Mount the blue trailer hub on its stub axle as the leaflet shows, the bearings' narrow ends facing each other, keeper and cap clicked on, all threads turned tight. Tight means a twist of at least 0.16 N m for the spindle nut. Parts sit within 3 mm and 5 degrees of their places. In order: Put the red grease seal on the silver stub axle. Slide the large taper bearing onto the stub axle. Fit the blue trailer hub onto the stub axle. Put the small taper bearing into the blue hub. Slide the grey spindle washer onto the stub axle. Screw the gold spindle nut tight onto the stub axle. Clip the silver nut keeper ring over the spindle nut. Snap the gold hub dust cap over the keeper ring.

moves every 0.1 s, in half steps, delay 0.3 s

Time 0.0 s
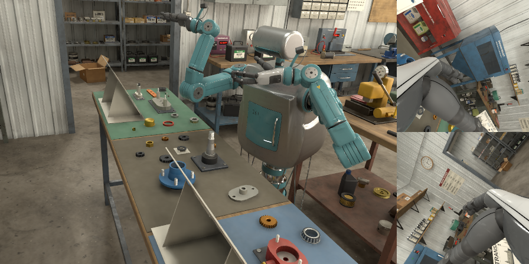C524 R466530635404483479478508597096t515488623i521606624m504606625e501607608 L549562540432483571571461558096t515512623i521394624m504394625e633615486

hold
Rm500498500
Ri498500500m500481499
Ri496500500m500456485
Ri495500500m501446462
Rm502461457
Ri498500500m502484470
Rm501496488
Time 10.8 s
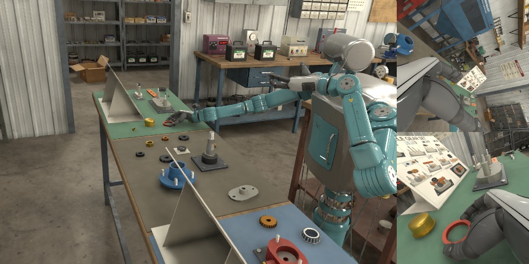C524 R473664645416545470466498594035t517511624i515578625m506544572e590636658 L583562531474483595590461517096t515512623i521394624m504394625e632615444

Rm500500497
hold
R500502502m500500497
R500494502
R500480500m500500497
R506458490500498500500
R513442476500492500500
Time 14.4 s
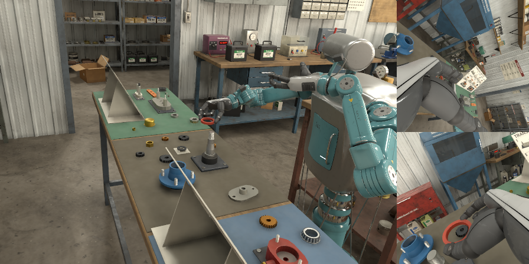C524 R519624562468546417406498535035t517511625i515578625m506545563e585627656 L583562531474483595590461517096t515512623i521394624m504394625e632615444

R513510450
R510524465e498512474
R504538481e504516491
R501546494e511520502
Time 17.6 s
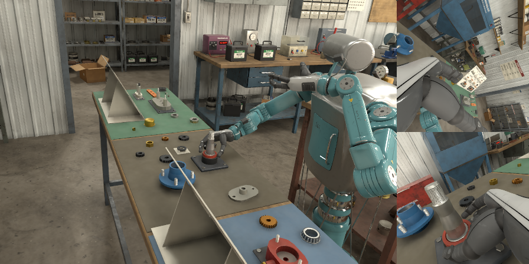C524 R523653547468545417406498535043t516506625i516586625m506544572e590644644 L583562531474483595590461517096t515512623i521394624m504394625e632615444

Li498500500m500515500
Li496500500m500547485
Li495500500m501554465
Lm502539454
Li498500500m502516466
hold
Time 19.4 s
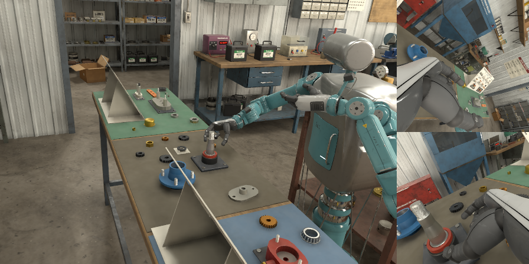C524 R528646563471548417405498532041t515508625i516584625m506544574e593637661 L588577514475491597592466520044t515494625i516414626m506456574e657630441

R505472583515482494500 L523568419485500506500
R505478567513486495500 L525568420487500505500
R504486546509490496500 L525568420487500505500
R501494522 L523568419484500504500
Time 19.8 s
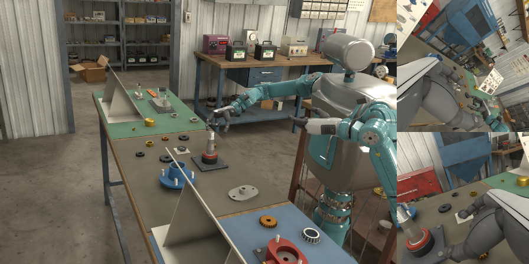C524 R530641581483558421402499521041t515508625i516585625m506544575e597622678 L593591497475500597593472524045t515494625i516412626m506456575e670646450

R499498506502498500500 L523570419484500504500
L523568419484498504500
L523568421484498504500
L525568420484498504500
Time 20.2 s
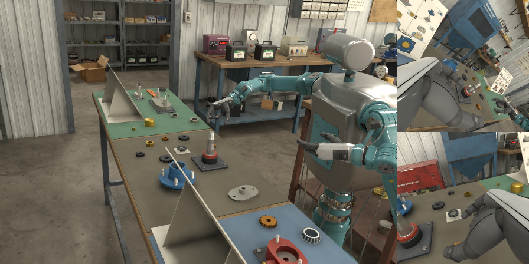C524 R531637592490564424401500513041t515508625i516585625m506544575e602614685 L599606480474508596594479527045t515494625i516412626m506456575e677653459

L525568420484498504500
L523566421484498504500
L519566420484498504500
L512568419484498504500
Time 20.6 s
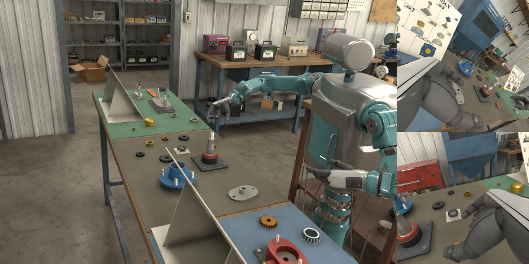C524 R531637592490564424401500513041t515508625i516585625m506544575e602614685 L604620464473517595594484530045t515494625i516412626m506456575e682656462

L506566419484498504500
L498566418484498504500
L488564419484496504500
L479564419484496502500
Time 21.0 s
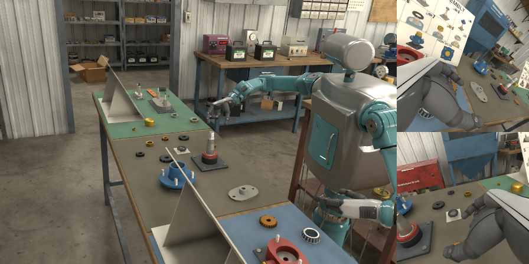C524 R531637592490564424401500513041t515508625i516585625m506544575e602614685 L608635447470526592594491533045t515494625i516412626m506456575e682655461

L474558424486496501500
L476548438488496503500
L480534457490496502500
L489516478
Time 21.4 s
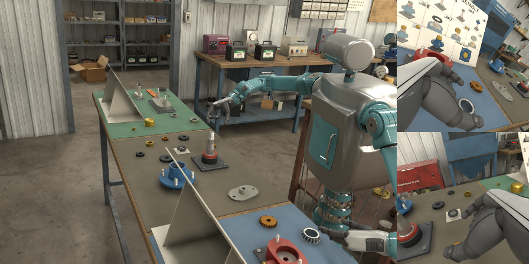C524 R531637592490564424401500513041t515508625i516585625m506544575e602614685 L606648429468535588594497535045t515494625i516412626m506456575e677650455

hold
hold
hold
L496508526
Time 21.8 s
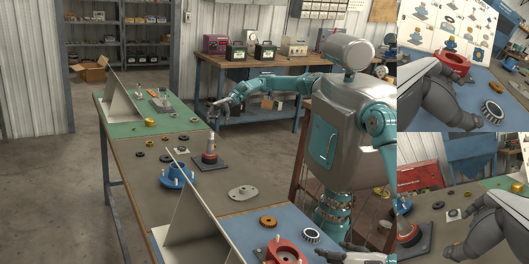C524 R531637592490564424401500513041t515508625i516585625m506544575e602614685 L602656420466539585593500537045t515494625i516412626m506456575e671645450

L491516549
L488524564
L488524564
L486522556
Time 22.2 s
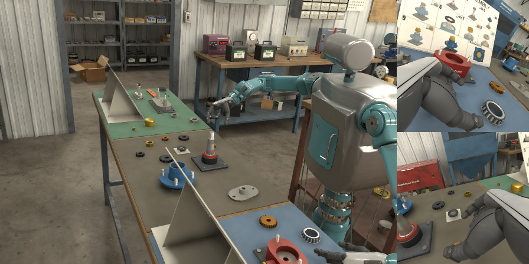C524 R531637592490564424401500513041t515508625i516585625m506544575e602614685 L601657421466540585593500537045t515494625i516412626m506456575e672647451

L486520546
L487516534
L491512525
L495506513
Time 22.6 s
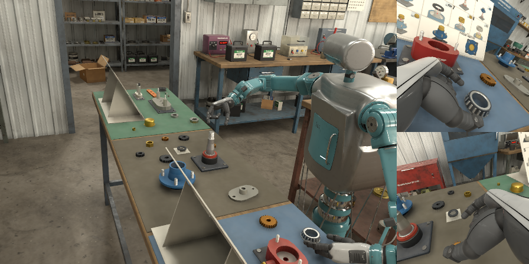C524 R531637592490564424401500513041t515508625i516585625m506544575e602614685 L599661434466540585593500537045t515494625i516412626m506456575e676655461

hold
hold
Lt499494500i500507500m500500498
Lt499487500i500514500m500500497
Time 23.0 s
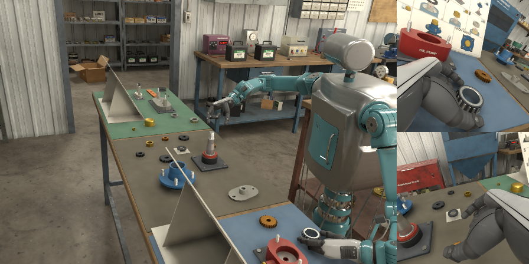C524 R531637592490564424401500513041t515508625i516585625m506544575e602614685 L597664439466540585593500537046t516494625i516412626m506456575e676658464

Lt499483499i500517499m500500497
Lt499483498i500516498m500500497
Lt500483497i501517497m500500497
R500500500 Lt500483497i501517497m500500497
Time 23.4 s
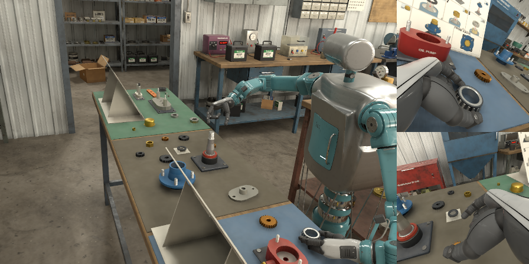C524 R531637592490564424401500513041t515508625i516585625m506544575e602614685 L597664440466540585593500537035t517488625i516420626m506456572e676658464

Lt500482497i501518497m500500497
Lm500500497
L500496500
L500486500m500500497
L495466505
L488446517
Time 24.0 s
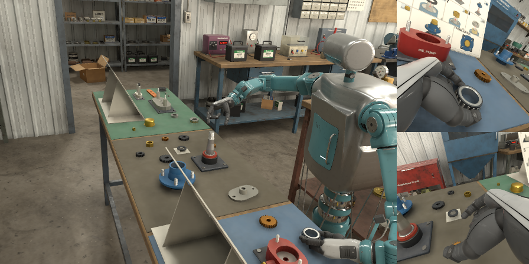C524 R531637592490564424401500513041t515508625i516585625m506544575e602614685 L597664440466540585593500537033t517486625i516421626m506456567e676658464

L472442537500498500500m500499498
L453452562500496500500
L440462577500496500500e478522528
L435468583500496500500
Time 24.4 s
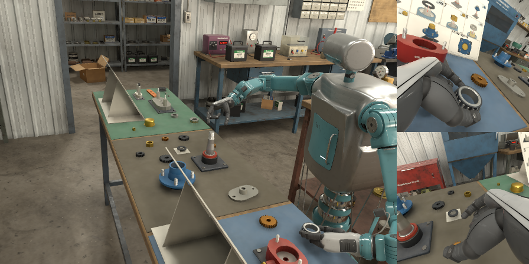C524 R531637592490564424401500513041t515508625i516585625m506544575e602614685 L595657441466540585593500537032t515486625i515421626m506456564e676658464

L435468583502494502500
L435468585502494502500
L435468585500494502500
L435470583500494500500
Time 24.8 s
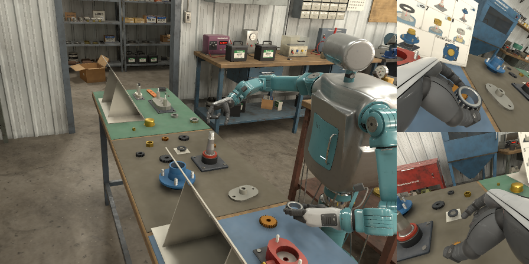C524 R531637592490564424401500513041t515508625i516585625m506544575e602614685 L584649456464541584592500540033t515486625i515421626m506455563e672661468

L437470582
L437468582500496500500e444508523
L437468582500494502500
L435468583500494502500
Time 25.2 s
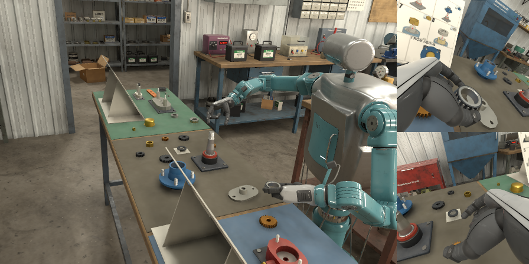C524 R531637592490564424401500513041t515508625i516585625m506544575e602614685 L570643473460540583590499543033t515486625i515421626m506455563e666663472

L435468585500494500500
L435470585500494500500
L437470582
L437470582500496500500
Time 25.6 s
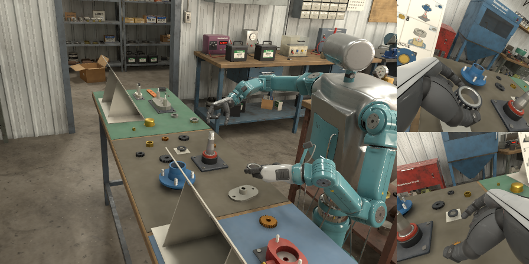C524 R531637592490564424401500513041t515508625i516585625m506544575e602614685 L557636490457540581589500546033t515486625i515421626m506455563e653664477

L437468582500494500500e431480530
L435468585500494500500e436472515
L441472575500494500500e442470507
L452478560e453470502
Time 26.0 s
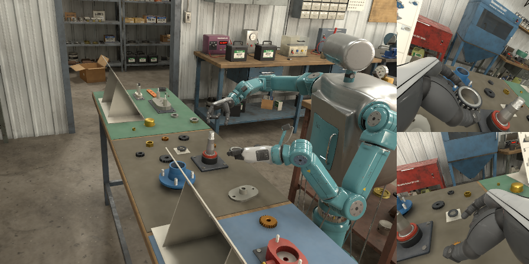C524 R531637592490564424401500513041t515508625i516585625m506544575e602614685 L543630508455540580587500549033t515486625i515421626m506455563e638663484

L470486540e470478495
L488494517e488488494
Le499498496
hold
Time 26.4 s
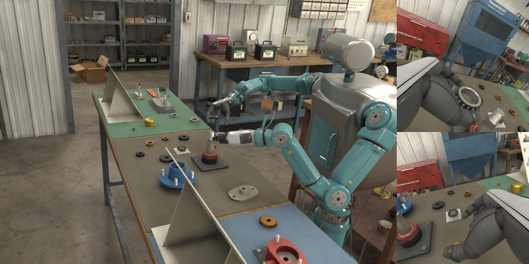C524 R531637592490564424401500513041t515508625i516585625m506544575e602614685 L531624523452540578585500552033t515486625i515421626m506455563e626657487

hold
L493498522e492496508
L486498546e481490508
L482496564e476486512
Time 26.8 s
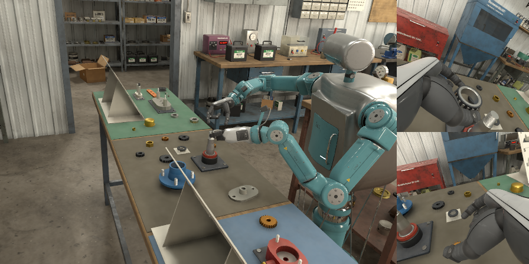C524 R531637592490564424401500513041t515508625i516585625m506544575e602614685 L529623526452540578585500552033t515486625i515421626m506455563e624655486

L482500566e475482508
L485504561e479482505
L487514550t503482497e486488501
L492528528e500502502
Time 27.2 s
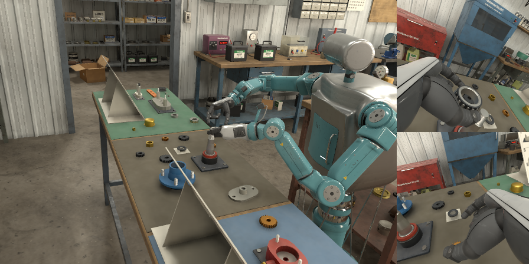C524 R531637592490564424401500513041t515508625i516585625m506544575e602614685 L527623533452540578585500552033t515486625i515421626m506455563e621653487

L496540511e515514501
L500552502e524522499
L500558500e529522500
L500562498e529522500
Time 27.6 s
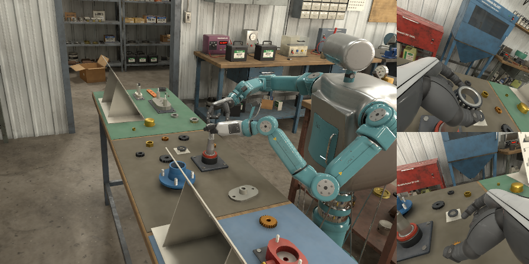C524 R531637592490564424401500513041t515508625i516585625m506544575e602614685 L524626544452540578585500552033t516486625i515421626m506455563e618651488

L502556500t501483497e525520501
L502546500e521516501
L500534500e515510503
L500528500e511508502
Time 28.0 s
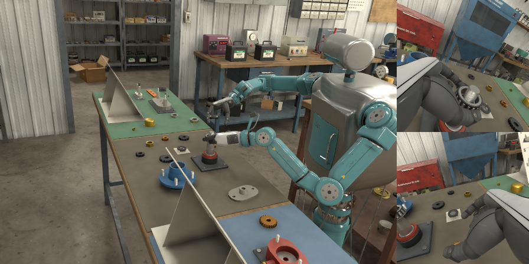C524 R531637592490564424401500513041t515508625i516585625m506544575e602613685 L524638544452540578585500552033t517486624i515421626m506455563e623655488

L500526500e511508502
L500526500e511508502
L500524500t500482497e511506502
L500516500e506504501
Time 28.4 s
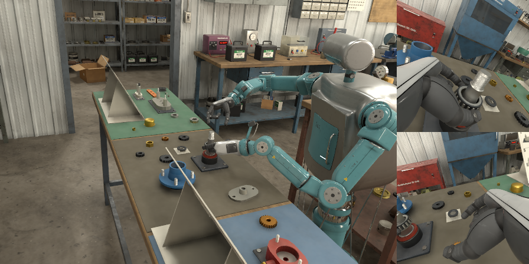C524 R531637592490564424401500513041t515508625i516585625m506544575e602614685 L524646544452540578585500552033t517486624i515421626m506455563e627658489

Le502502500
hold
hold
hold
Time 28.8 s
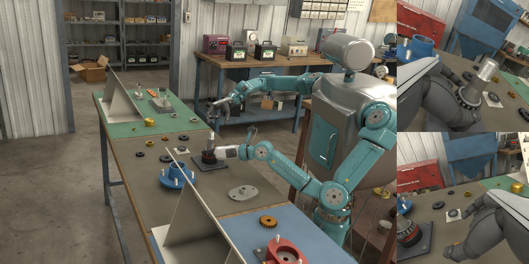C524 R531637592490564424401500513041t515508625i516585625m506544575e602614685 L524651544452540578585500552033t516486624i515421626m506455563e629659489

hold
hold
L500498498
hold
hold
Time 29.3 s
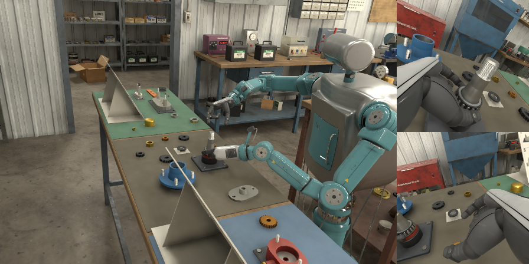C524 R531637592490564424401500513041t515508625i516585625m506544575e602614685 L524651544452540578585500552033t516486624i515421626m506455563e629659489

Lt501487498i502513498
Lt500495500i500504500
Lt500501500i500499500
Lt500501500
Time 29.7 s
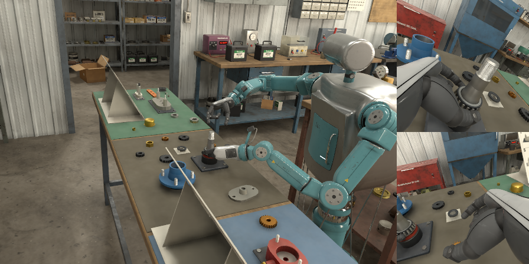C524 R531637592490564424401500513041t515508625i516585625m506544575e602614685 L524651544452540578585500552033t516486624i515421626m506455563e629659489

L500500500t500501500i500498500
Lt500502500i500497500
Lt500505500i500494500m500500502
Lt500504500i500496500m500501506
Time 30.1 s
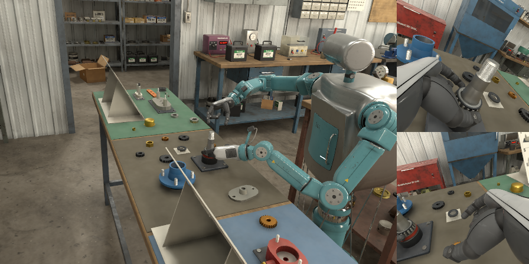C524 R531637592490564424401500513041t515508625i516585625m506544575e602614685 L524650544452540578585500552036t515488624i515420626m506455563e629659489

Lm500502507
Lm500501507
Lm500500505
Lm500500504
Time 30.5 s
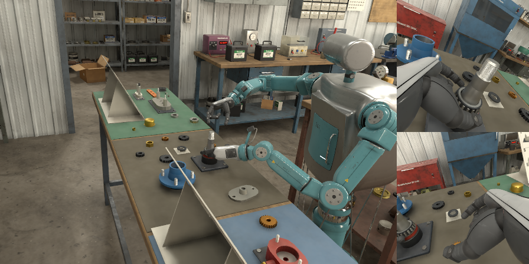C524 R531637592490564424401500513041t515508625i516585625m506544575e602614685 L524650544452540578585500552042t515492624i515415626m506456567e629659489

Lt500499500m500500502
hold
hold
L512490479t500502500i500497500
L525478457t500503500i500496500
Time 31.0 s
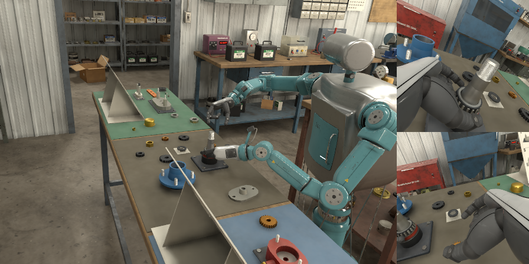C524 R531637592490564424401500513041t515508625i516585625m506544575e602614685 L524651544452540578585500552042t515493624i515415626m506457574e629659489

L527468438500498498500t500509500i500491500
L519462432498498498500t500512500i500489500
L495454425493496495500e489464441
L472450422490496494500
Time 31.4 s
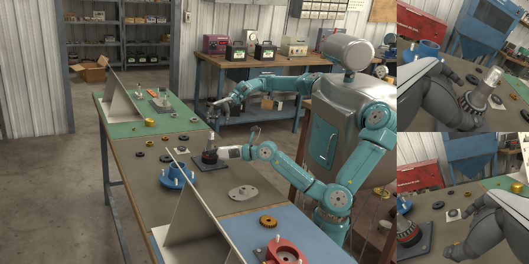C524 R531637592490564424401500513041t515508625i516585625m506544575e602614685 L527648538452540578585500553046t515495624i515411626m506457574e630659485

L454452422488494492500i500499500
L448458424486492491500
L443466421485492489500
L442478417485492489500
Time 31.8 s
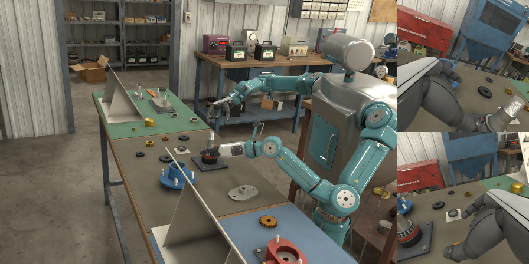C524 R531637592490564424401500513041t515508625i516585625m506544575e602614685 L525638523451545575583499555062t515506624i515401626m506457574e629653474

L442494415486492491500
L442506419486492491500
L452510433488492492500
L464510451490494494500
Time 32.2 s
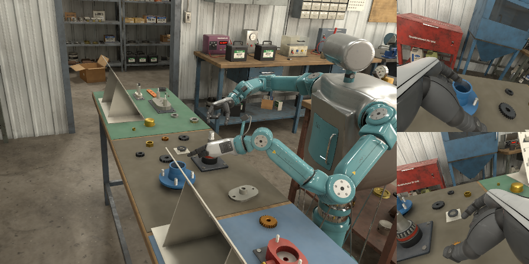C524 R531637592490564424401500513041t515508625i516585625m506544575e602614685 L513633505451556567580499560062t515506624i515401626m506457574e620641469

L480506474
L491502490498498498500
L500500498
hold
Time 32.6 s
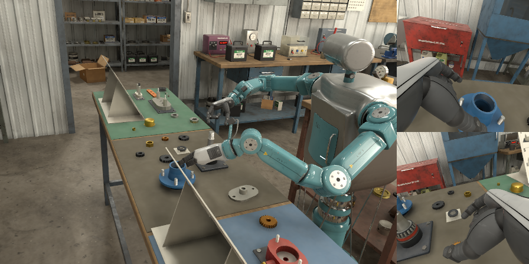C524 R531637592490564424401500513041t515508625i516585625m506544575e602614685 L504635492452564560578500563062t515506624i515401626m506457574e614633469

hold
Lm500500501
Lt500501500i502498500m500499512
Lt500504499i504496499m499488532
Lt500505499i505495499m498460546
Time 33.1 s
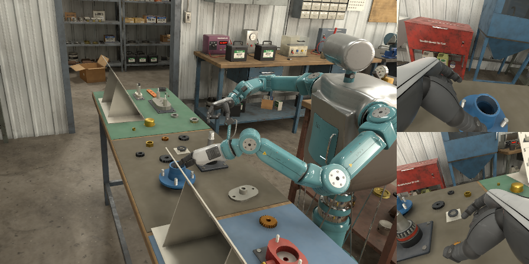C524 R531637592490564424401500513041t515508625i516585625m506544575e602614685 L503635492452564559577500563062t515506624i515401626m506457574e613632469

Lt500505499i504495499m499441536
Lm499458516
Lm500477501
Lm500490499
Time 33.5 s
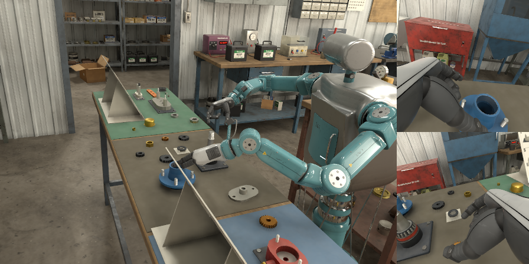C524 R531637592490564424401500513041t515508625i516585625m506544575e602614685 L503635492452564559577500563081t515510623i519397625m505432618e613633469

Lm500493500
L494510508t500495501i500505500m500506500
L482524519t500490501i500511500m500512500
L471538527t500492501i500510500m500511500
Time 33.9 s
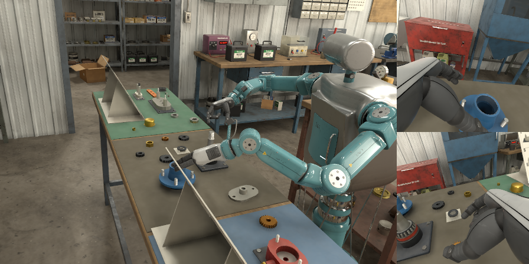C524 R531637592490564424401500513041t515508625i516585625m506544575e602614685 L503635492452564559577500563096t515512623i521396625m504396625e613633469

L466542532t500494500i501502499m500505500
L470540531t500495500i501500499
L476534528t500493501i500503500m500502500
L481526523t500498500i500501500m500501500
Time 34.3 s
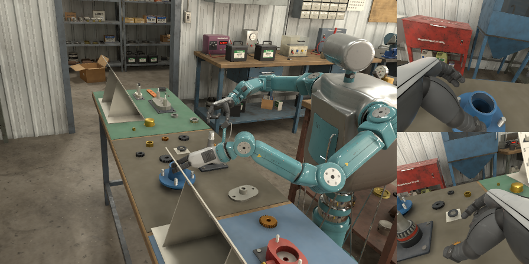C524 R531637592490564424401500513041t515508625i516585625m506544575e602614685 L499640496452564560577499563081t515503624i521408626m504407625e611633473

L486520518
L491512512i500499500
hold
L498502502
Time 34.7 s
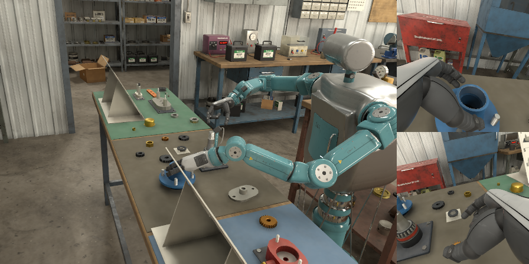C524 R531637592490564424401500513041t515508625i516585625m506544575e602614685 L494647501452564560578500563075t515498625i521408626m504408625e608633479

hold
Lt500495500i500504500m500505500
hold
Lt500495500i500504500m500505500
Lt500495500i500504500m500505500
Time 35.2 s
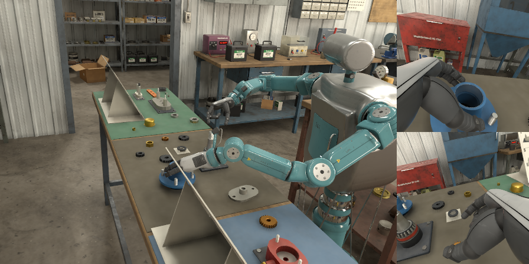C524 R531637592490564424401500513041t515508625i516585625m506544575e602614685 L493648502452564559577500563075t515498624i521408626m504408625e607633481

Lt500495500i500504500m500505500
Lt500496500i500505500m500505500
Lt499496500i500505500m500505500
Lt500501500i500505500m500505500
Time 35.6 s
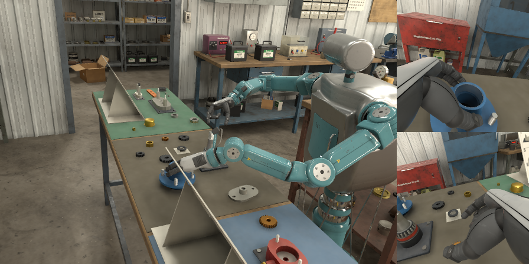C524 R531637592490564424401500513041t515508625i516585625m506544575e602614685 L493648502452564559577500563062t516492624i521413625m504415625e607633481

Lt500501500i500505500m499500500
Lt500499500i500500499
Lt500485499i500507499m500504499
Lt501471496i499516498m501510498
Lt503462491i499524496m501514497
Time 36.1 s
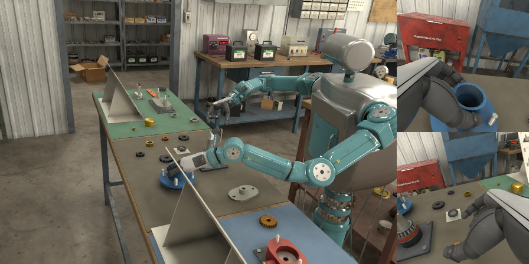C524 R531637592490564424401500513041t515508625i516585625m506544575e602614685 L493648502452564559577500563057t515491624i521419625m504419625e607633481

hold
Lt503462490i499525495m500515497
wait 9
L500486500
L502466500500500500500
L513438505500504502500e499480480
L529408512501510504500
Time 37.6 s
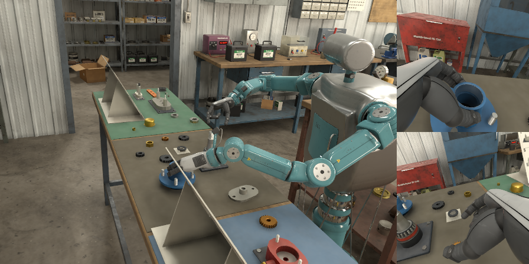C524 R531637592490564424401500513041t515508625i516585625m506544575e602614685 L494648502452564559578500563052t515487625i521421625m503420625e607633481

L553392519501518504500t510463490
L567404524500524502500
L573412524500526500500
L574416526500526500500
